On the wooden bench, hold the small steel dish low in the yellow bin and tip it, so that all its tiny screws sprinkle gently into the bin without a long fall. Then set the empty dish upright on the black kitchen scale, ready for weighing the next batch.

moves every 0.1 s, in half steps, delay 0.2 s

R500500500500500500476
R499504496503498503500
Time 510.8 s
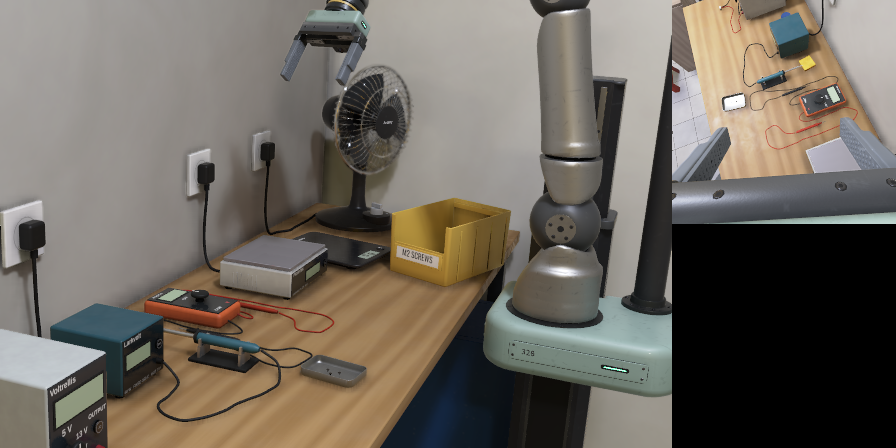C515 R490540630466579449420504560110e589497615

R500510489509494505500
R501520475517488511500
R500536460528480516500
R501550443536470517500
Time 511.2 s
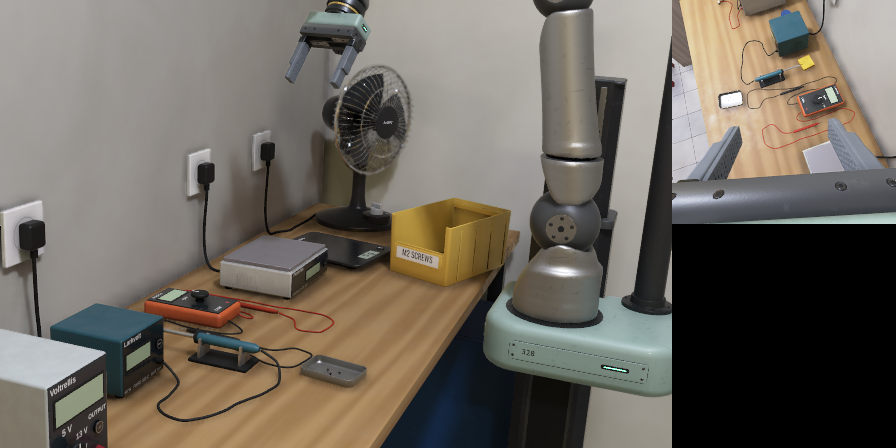C515 R490542628465581452418499558086e590497614

R500562434539462516500
R500572428538456512500
R503578427535452504500
R503580427529452497500
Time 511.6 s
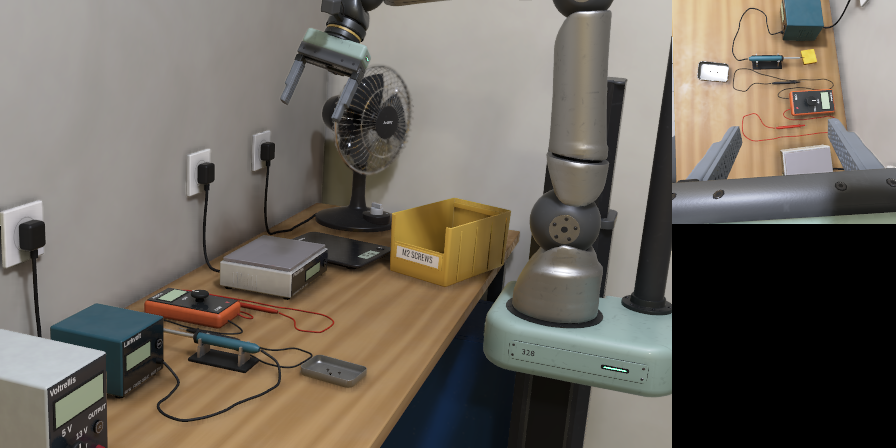C515 R490554615465588466408476532086e597496610

R505582427522452493500
R507584428517450487500
R506584430512450483500
R506586430506450479500
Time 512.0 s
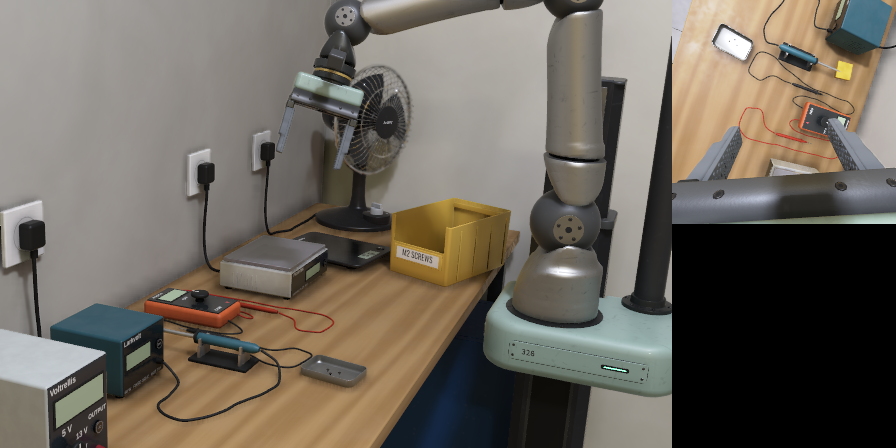C515 R491572599479594474403476491086e593497609

R509588433500450477500
R510588436492450474500
R511586438487452470500e390538503
R512586443484454469500e385550506
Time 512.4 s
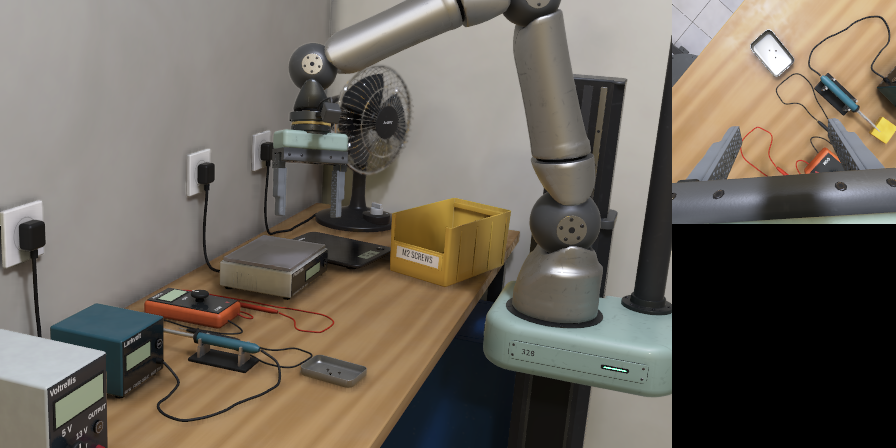C515 R492591584506596474412492453086e575500609

R513584445478456467500e383562505
R516580450474460465500
R514574460474466467500
R515560469475472470500
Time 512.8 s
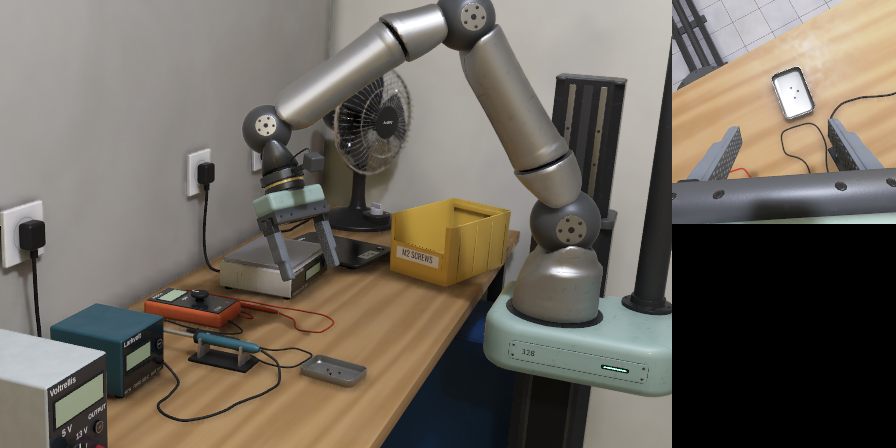C515 R495610571539586468433503426086e550510610

R513548477480480474500
R509534486485486482500
R505520491489492490500
R503510497494496494500
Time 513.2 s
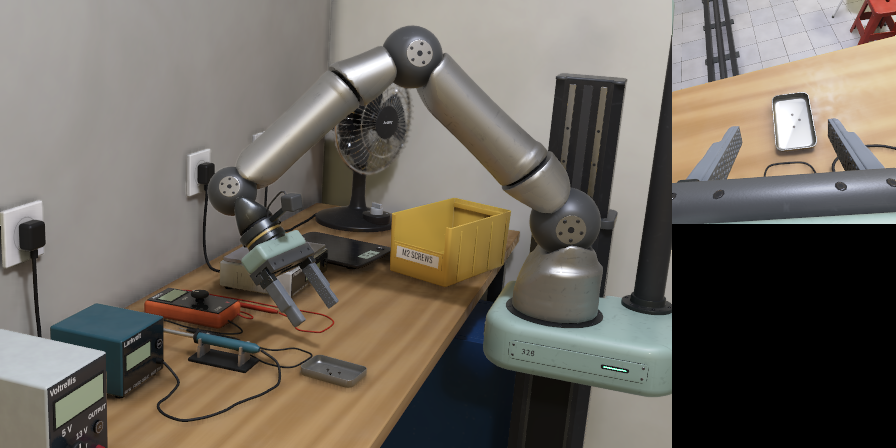C515 R498623565563569464449501414086e531527610

hold
hold
R501500498
R502512494
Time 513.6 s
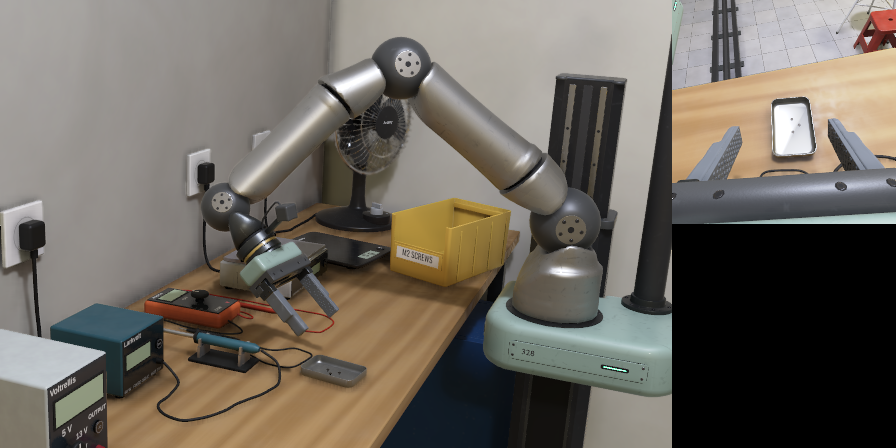C515 R498625564566565464452500412086e527531611

R503526491
R505542487
R508554484
R508552488
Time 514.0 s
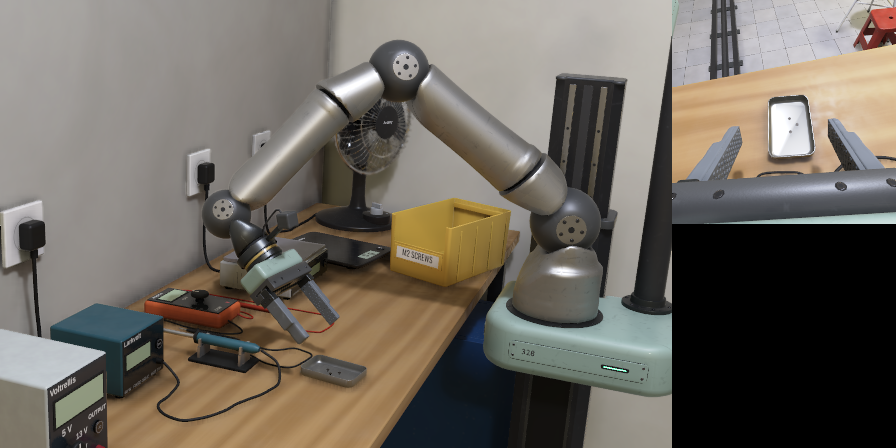C515 R499629562566565464452500412086e526532610

R508544494
R505530498
R503518497
hold
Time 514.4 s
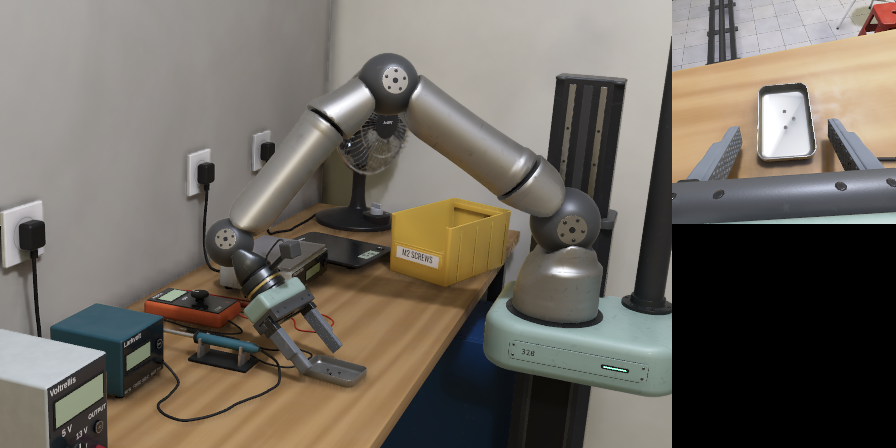C515 R501639560566565464452500412086e522538609

R500502500
R500502500500500500466
R500500500
hold
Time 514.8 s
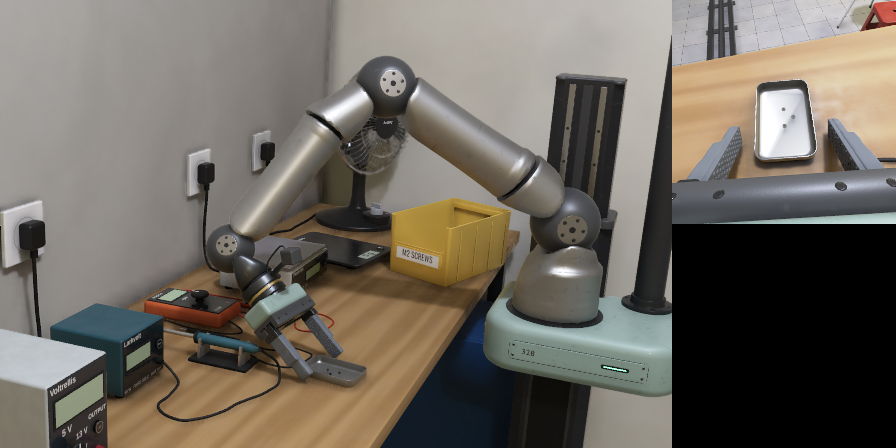C515 R501641560566565464452500412086e521539608

hold
hold
R500500500500500500491
hold
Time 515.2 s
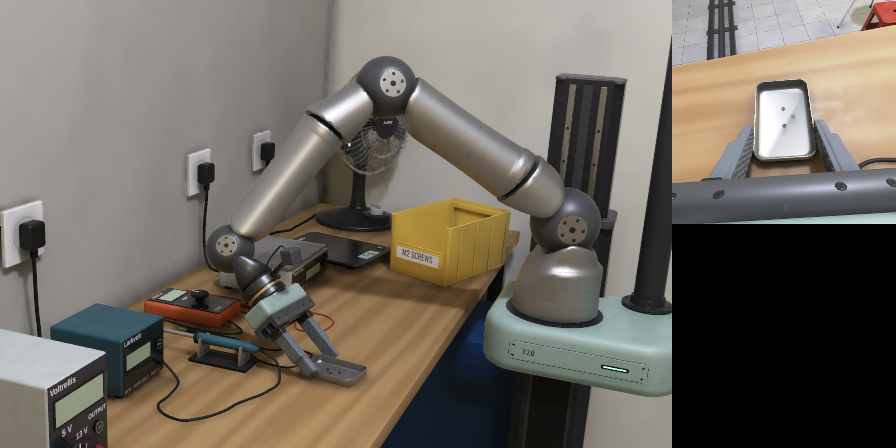C515 R501641560566565464452500412059e521539608

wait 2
Re502498488
Re504494476
Re507492475
R504494508500502500500
R507488515500506500500
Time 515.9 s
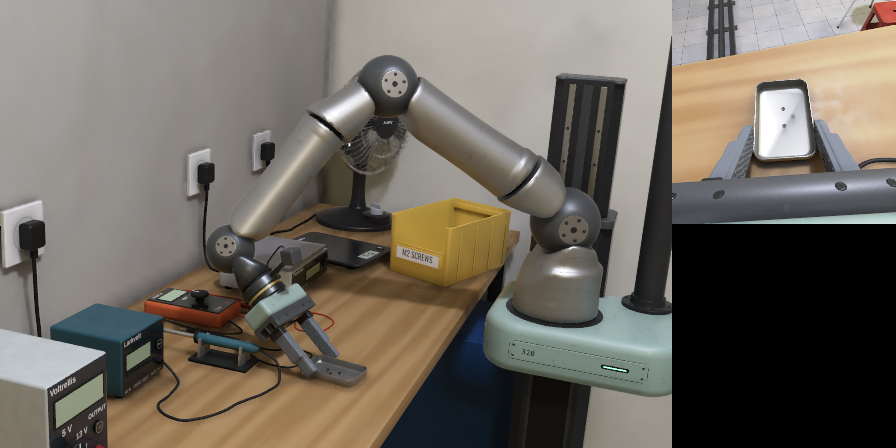C515 R501641560566565464452500412059e521538606

R513480528500510500500
R523472542500514500500
R530462559500520500500
R535456570500524500500
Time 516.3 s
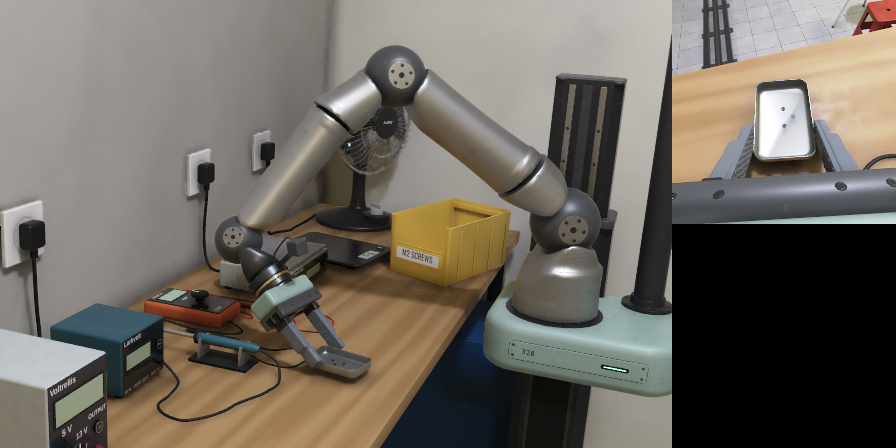C515 R503638564564565460447500415059e524534606

R540456574501526498500
R540458574501526498500
R539462575500526500500
R538464577500526500500
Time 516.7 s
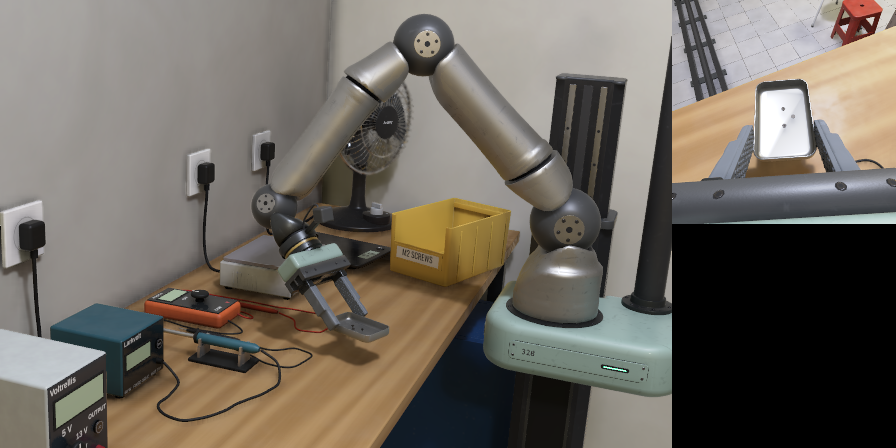C515 R512628580555566449432500427059e536522615

R538466577501526498500
R538466577501526498500
R538468577500528500500
R538470579500528500500
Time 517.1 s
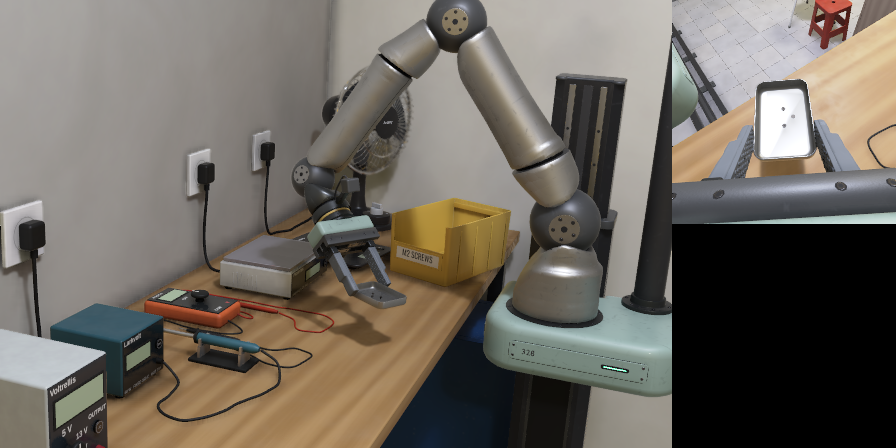C515 R520620596543566438418500442059e549512622

R539472580501526498500
R539472580500526500500
R538474579500526500500e548486521
R538476579501526498500
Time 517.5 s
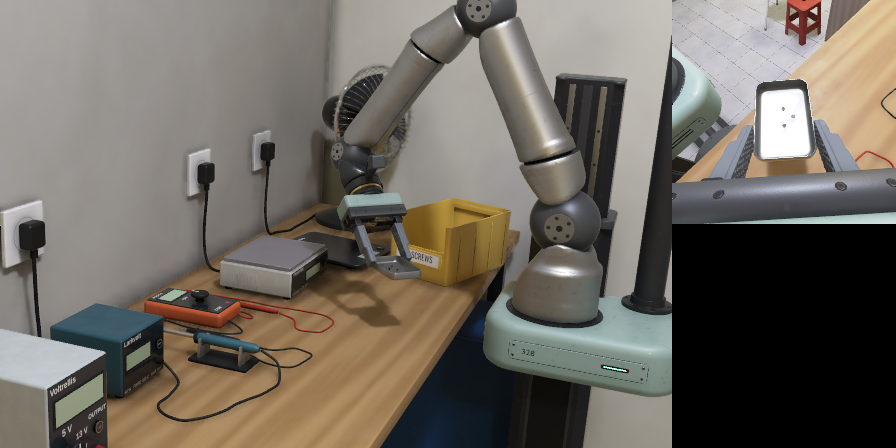C515 R529614614529566431408500461059e562506626

R539476582501528498500
R539476580500528500500
R539478582500526500500
R539480582500526500500
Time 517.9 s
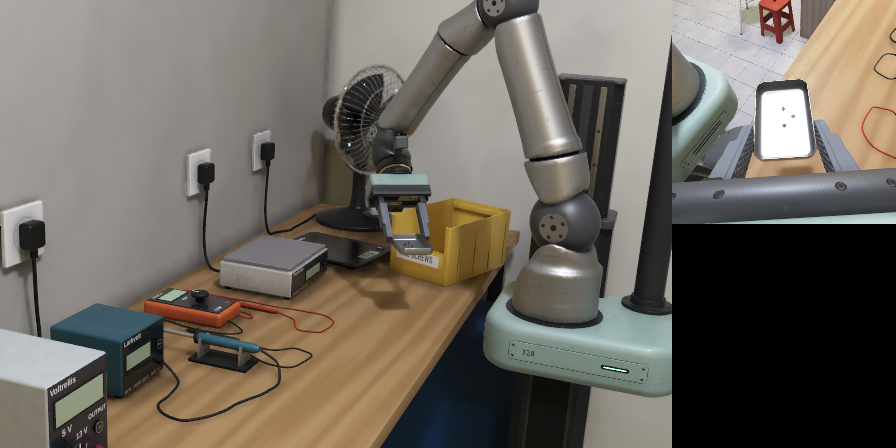C515 R538608632513566426402500482059e572503630

R539482582500528500500
R539484582500528500500
R538486584500528500500
R538488584500528500500e512508538
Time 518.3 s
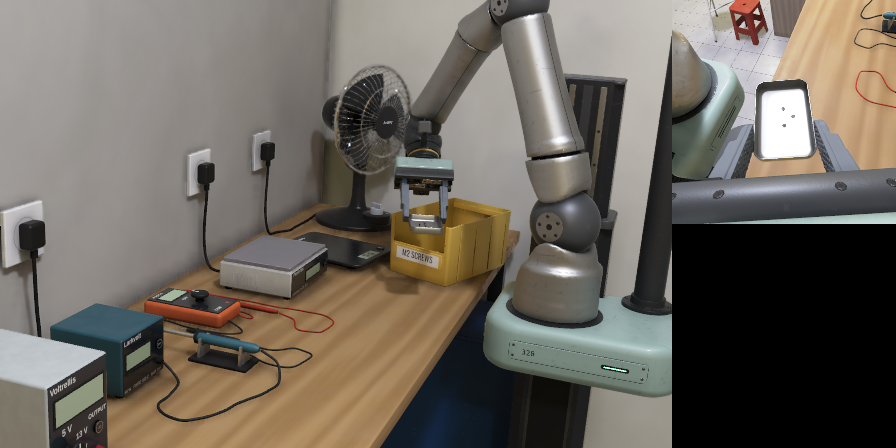C515 R547604650497566425400500504059e577503634

R540490584498528499500e510512542
R539494586500528500500e506516543
R537496586501528498500e506516543
R540496584501528498500
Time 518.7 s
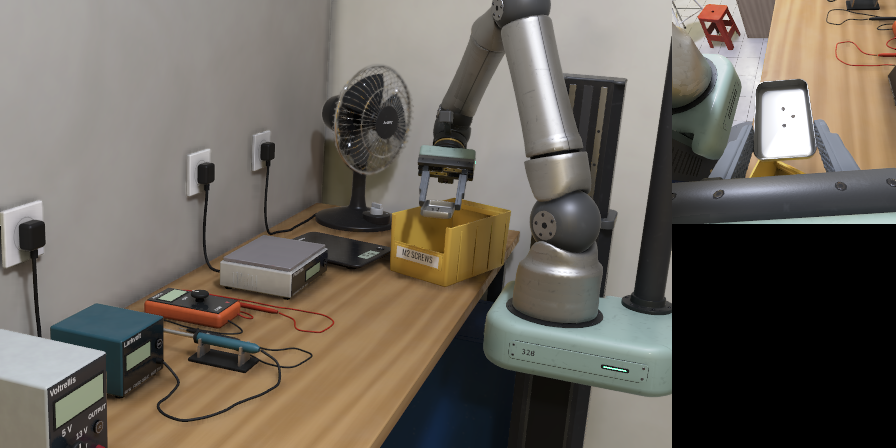C515 R556601669481565427403500525059e579505642

R539498586500528500500e493524549
R539500586500528500500e484532552
R539502586500528500500e479536552
R540504584500526500500e479542554
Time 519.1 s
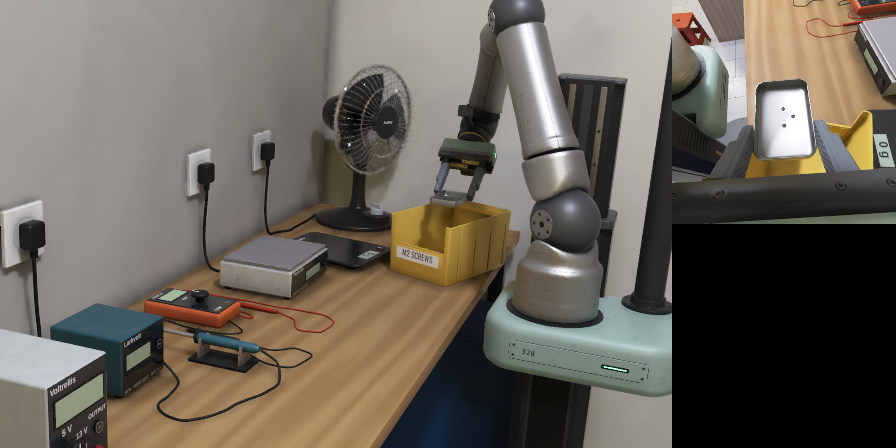C515 R565600688466566433411500546059e580509652

R534504576500524500500e477544551
R528502563500522500500e486538544
R521500543500514500500e494524530
R512502526500508500500e495516520
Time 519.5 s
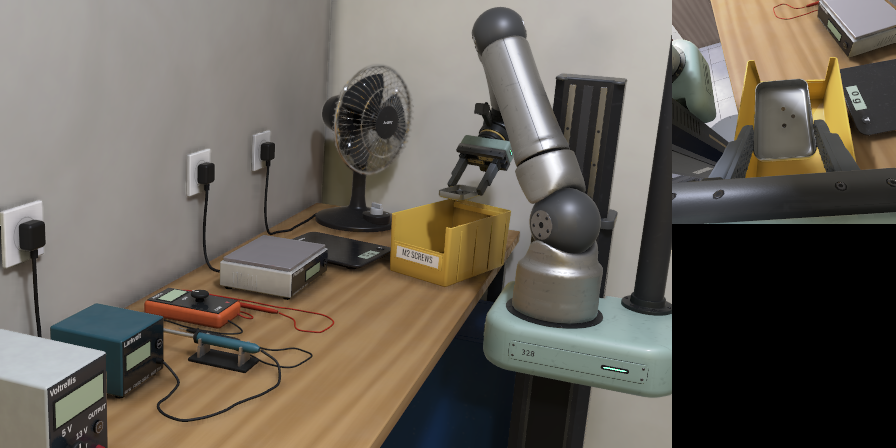C515 R574601706453566441422501562059e575518664

R504502512e497508509
R501500503e499502502
Re501500498
hold
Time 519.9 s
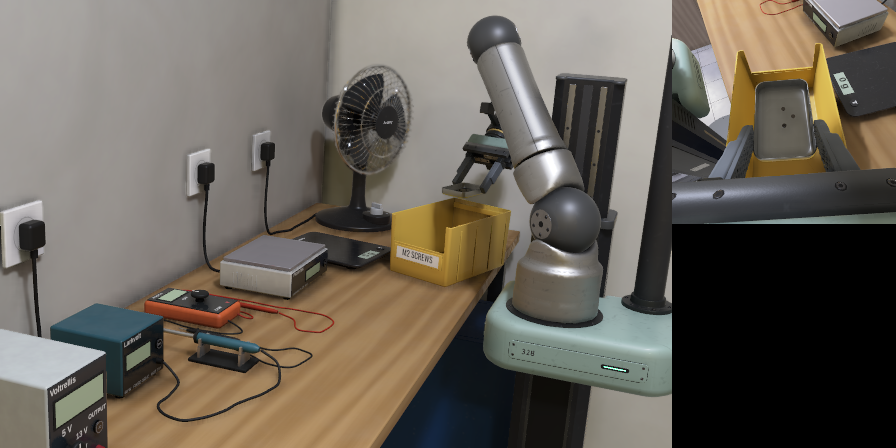C515 R576601711450566443425501566059e574522669

R500500500502500501500
R499504497505500498500
R498508495510500491500
R494514494519500483500
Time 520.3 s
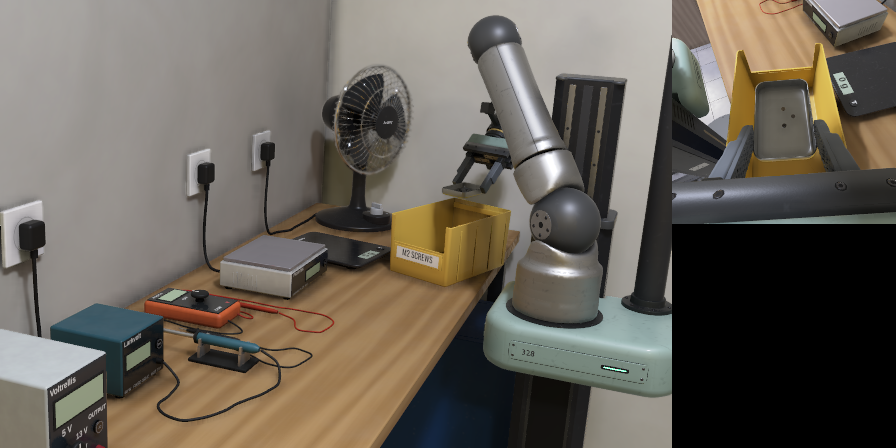C515 R576601711450566444425500566059e575522669

R493518491525500477500
R493520489528500476500
R494520492530500475500
R494518492530500475500
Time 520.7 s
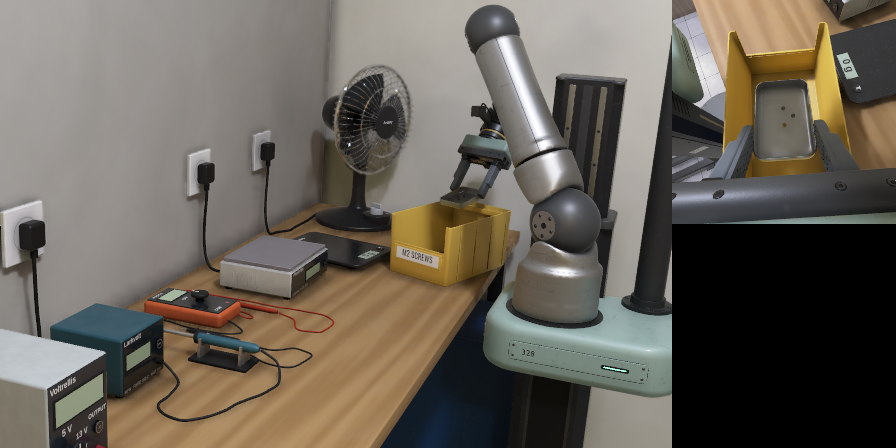C515 R575605709460580455425500566059e572517661

R493516491528500474500
R494518494528500476500
R494518494530500477500
R496516494530500475500
